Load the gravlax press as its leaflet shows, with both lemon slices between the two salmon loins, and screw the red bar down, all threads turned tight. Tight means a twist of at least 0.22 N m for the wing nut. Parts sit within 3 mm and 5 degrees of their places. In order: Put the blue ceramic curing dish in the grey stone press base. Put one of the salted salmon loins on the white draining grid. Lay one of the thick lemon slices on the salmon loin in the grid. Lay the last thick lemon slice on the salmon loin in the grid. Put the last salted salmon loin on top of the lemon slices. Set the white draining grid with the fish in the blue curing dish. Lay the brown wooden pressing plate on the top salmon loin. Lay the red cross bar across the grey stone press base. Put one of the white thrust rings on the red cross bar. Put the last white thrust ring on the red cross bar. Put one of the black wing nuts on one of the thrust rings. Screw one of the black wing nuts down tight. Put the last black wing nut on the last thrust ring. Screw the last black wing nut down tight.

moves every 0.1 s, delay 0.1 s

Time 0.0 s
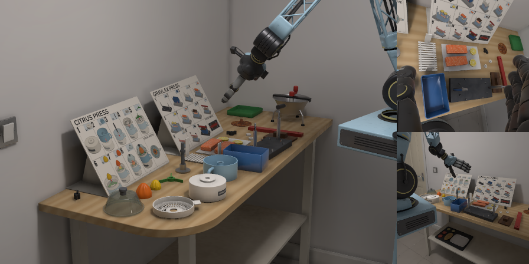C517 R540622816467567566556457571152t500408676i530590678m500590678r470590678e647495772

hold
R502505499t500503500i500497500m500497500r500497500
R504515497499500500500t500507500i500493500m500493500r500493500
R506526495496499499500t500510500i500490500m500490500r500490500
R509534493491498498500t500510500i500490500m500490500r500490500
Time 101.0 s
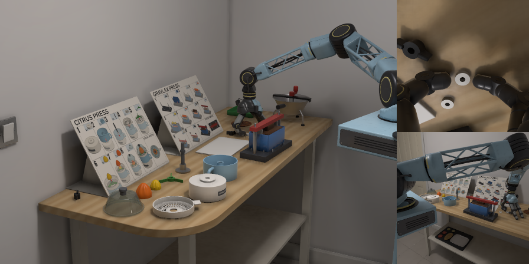C517 R561705924500600500588500548032t500470658i530623658m500526660r470621661e658589882

hold
Rm500499500
Rt500504500m500496500
Rt500505500m500495500
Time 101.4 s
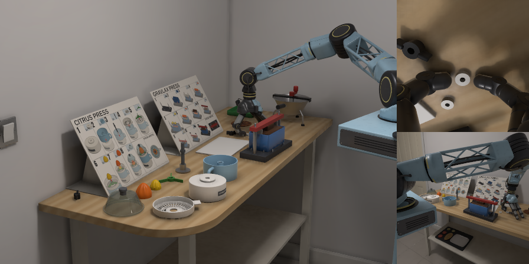C517 R561705924500600500588500548032t500471658i530625656m500526660r470625657e658589882

Rm500495500
Rt500504500m500495500
Rm500495500
Rt500503500m500495500
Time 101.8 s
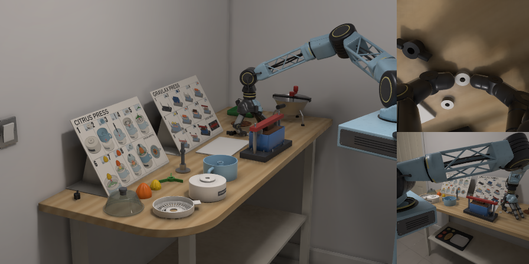C517 R561705924500600500588500548021t500476658i530625657m500520660r470625657e658589882

Rt500503500m500495500
Rt500500499i500499501m500499499r500500501
Rt500500499i500495505m500498498r500495504
Ri500493506r500493506
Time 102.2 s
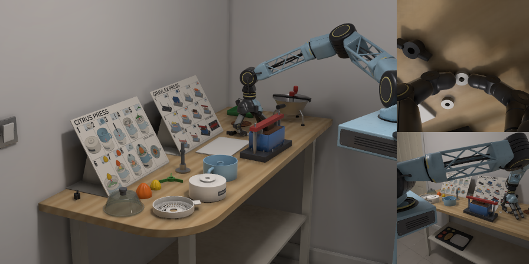C517 R561705924500600500588500548017t500477658i530625657m500518661r470625656e658588882

Rt500502499i500493506m500496499
Rt500503499i500495504r500499501
Ri500495504
hold
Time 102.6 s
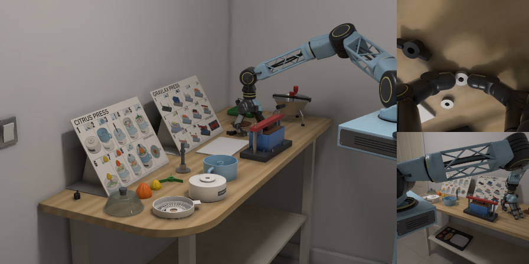C517 R562705924501600500588499548016t500477658i530618663m500517660r470617664e658588881

Rr500499500
R500498500
R500493499
R500490499m500497499r500495503
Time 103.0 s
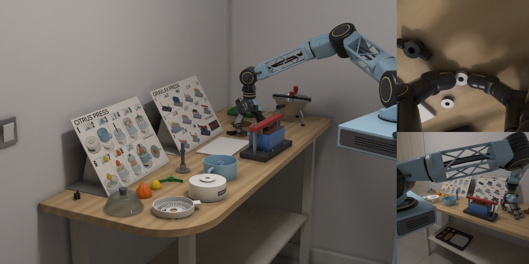C517 R562704924501600500588499548016t500477658i530616664m500517660r470616664e658588881

R501488499
R504482496
R507473491
R513465483
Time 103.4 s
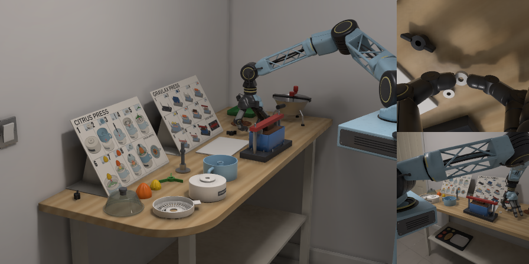C517 R562699923500600500588500548015t500477658i530615665m500516660r470612667e659584881

R518463475500501500500
R523462471
R524463469
R525466468499501499500
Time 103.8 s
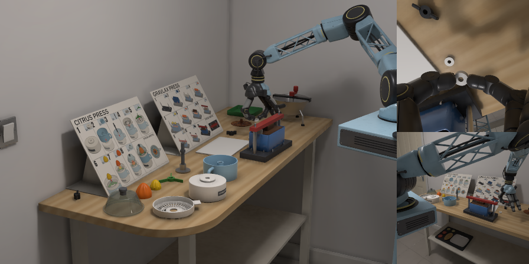C517 R569683913500600501588500547015t500477658i530615665m500516660r470611667e670569878

R525467467
R526468465
R527470465498501499500
R528475464
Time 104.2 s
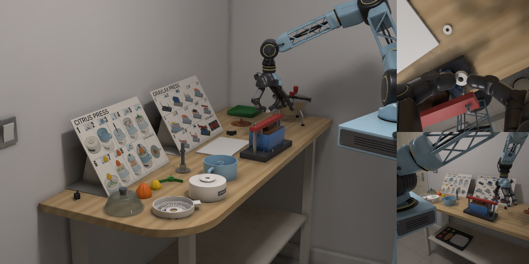C517 R581667897500600501589500546015t500477658i530615665m500516660r470611667e682553871

R528479464
R523489470
R516501480
R508507490
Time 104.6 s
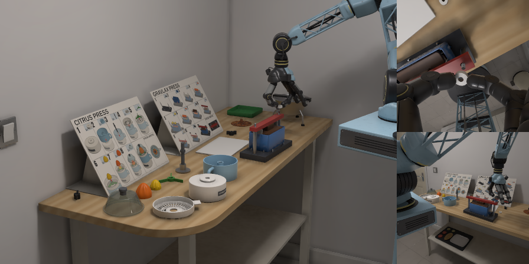C517 R591660884500600501589500546015t500477658i530615665m500516660r470611667e692541862

R503504496
hold
hold
R496503508
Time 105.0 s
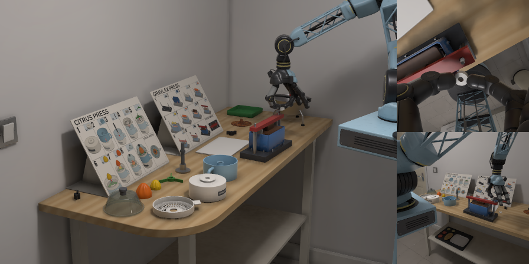C517 R593662882500600500589500546015t500477658i530615665m500516660r470611667e694540862

R494505513
R495507511500500501500
R498508505
R500509501
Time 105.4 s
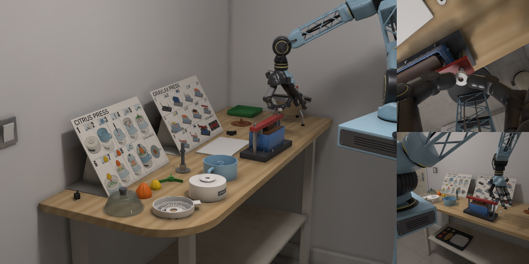C517 R591664886500600499589500546015t500477658i530615665m500516660r470611667e692543864

R500510500
R501512501
R501510500
R501508500
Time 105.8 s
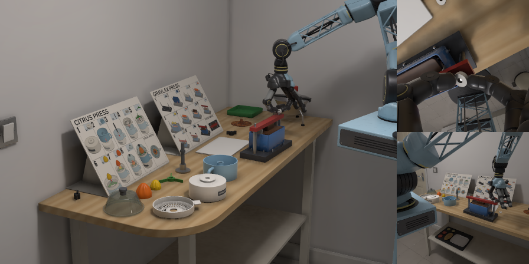C517 R591667886499600500589501546015t500477657i530615665m500516659r470611667e692545865

hold
hold
R501505500
R501503500
R500501500
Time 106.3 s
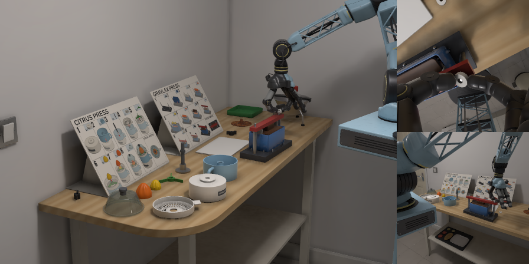C517 R591667886499600500589501546015t500477656i530615665m500516659r470611667e692545865

R500500500
hold
hold
Rr500499501
Rt500501500m500499500
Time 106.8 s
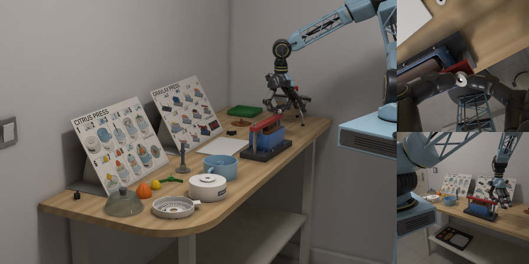C517 R591667886499600500589501545015t500477657i530615665m500516659r470611667e692545865

Rt500499500m500501500r500501500
Rr500500499
Rt500498500m500501500
Rt500498500m500502500
Rt500496500m500504500
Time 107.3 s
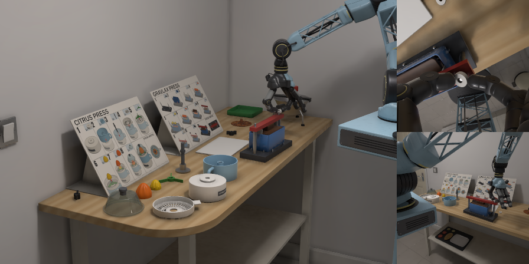C517 R591667886499600500589501545017t500476657i530615665m500517659r470610667e692545865

Rt500493501i500503497m500509500r500505497
Rt500495501i500506495r500506496
Rt500498501i500508493m500505501r500507496
Rt500501500i500507494r500507495
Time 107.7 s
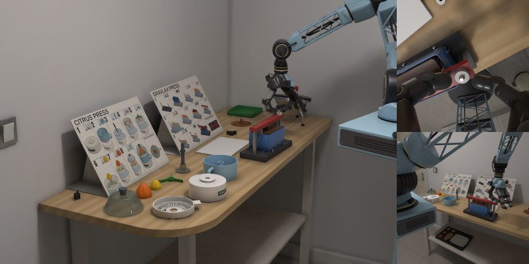C517 R591667886500600500589501546031t500471658i530618662m500525659r470615664e692545865

Ri500505496r500506495
Rr500506495
hold
hold
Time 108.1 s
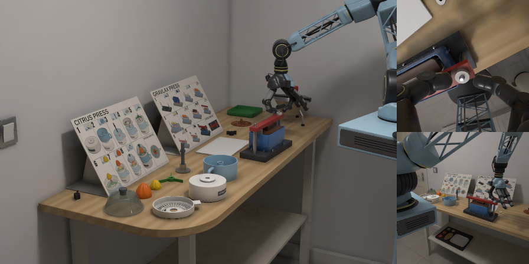C517 R591667886500600500589501546031t500472657i530625657m500526660r470622659e692545865

R500490502t500499501
R499483507
R496487521504503503500t500499500
R491499533507507506500
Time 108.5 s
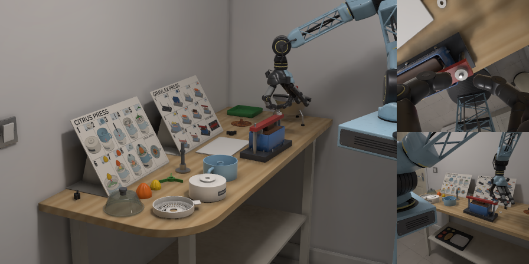C517 R591663888499600501589501545031t500471658i530624657m500526660r470625657e692544864

R486508534508511506500
R482515529507514506500
R477520526505516505500
R474523524502517504500
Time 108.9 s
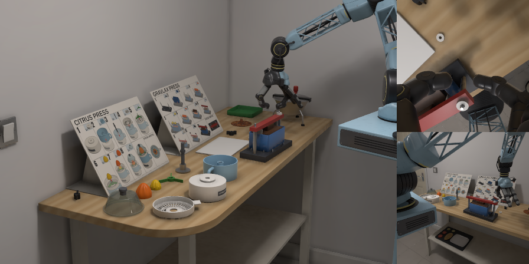C517 R584667902492599511595505530031t500471658i530624657m500526660r470625657e689545865

R471525520498516501500
R470526514495515499500
R468528507493512496500
R469528500492509494500
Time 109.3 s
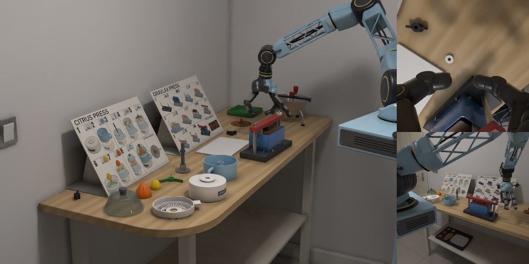C517 R572678910494600508600506506032t500471658i530624657m500526660r470625657e676555871

R475523494494505495500
R484516492497502498500
R493508494m500501500
hold
